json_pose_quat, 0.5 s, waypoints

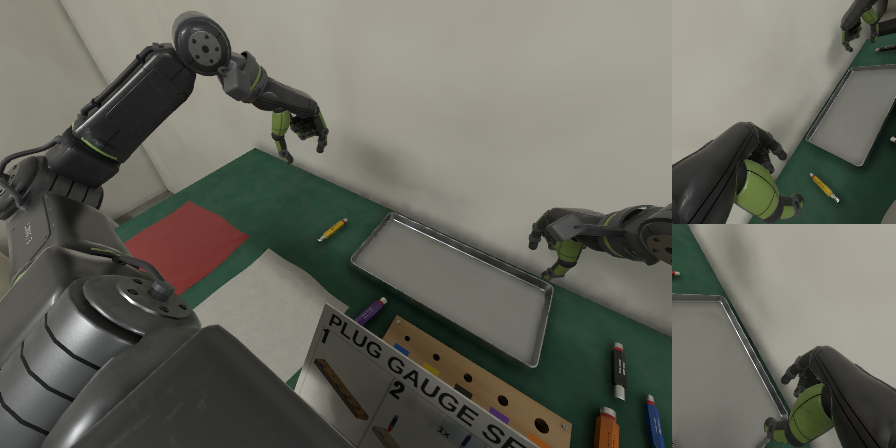R 531 -65 194, 5 -2 -100, 86 51 3, 31, tips 15 15 125, 15 76 125, 6 44 75, -10 40 66, -21 39 60. L 419 371 298, 7 -7 -100, -88 47 -10, 31, tips 15 -15 125, 15 -77 125, 6 -44 74, -10 -40 66, -22 -39 60. Base. Camera 87 49 582, 55 41 -73, 60 -80 0
{"right": {"position": [0.531, -0.065, 0.194], "rotation": [0.027, 0.496, 0.868, 0.002], "gripper": 0.031, "thumb": [0.015, 0.015, 0.125], "index": [0.015, 0.076, 0.125], "middle": [0.006, 0.044, 0.075], "ring": [-0.010, 0.040, 0.066], "little": [-0.021, 0.039, 0.060]}, "left": {"position": [0.419, 0.371, 0.298], "rotation": [0.015, -0.512, 0.857, -0.047], "gripper": 0.031, "thumb": [0.015, -0.015, 0.125], "index": [0.015, -0.077, 0.125], "middle": [0.006, -0.044, 0.074], "ring": [-0.010, -0.040, 0.066], "little": [-0.022, -0.039, 0.060]}, "base": [0.000, 0.000, 0.000]}

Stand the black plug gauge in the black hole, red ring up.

{"right": {"position": [0.545, -0.167, 0.144], "rotation": [0.050, 0.274, 0.960, 0.002], "gripper": 0.009, "thumb": [0.016, 0.034, 0.122], "index": [0.016, 0.060, 0.123], "middle": [0.006, 0.044, 0.073], "ring": [-0.010, 0.040, 0.065], "little": [-0.021, 0.039, 0.059]}, "left": {"position": [0.424, 0.334, 0.302], "rotation": [0.028, -0.345, 0.935, -0.079], "gripper": 0.012, "thumb": [0.016, -0.031, 0.123], "index": [0.017, -0.062, 0.123], "middle": [0.006, -0.044, 0.072], "ring": [-0.010, -0.041, 0.064], "little": [-0.022, -0.039, 0.058]}}
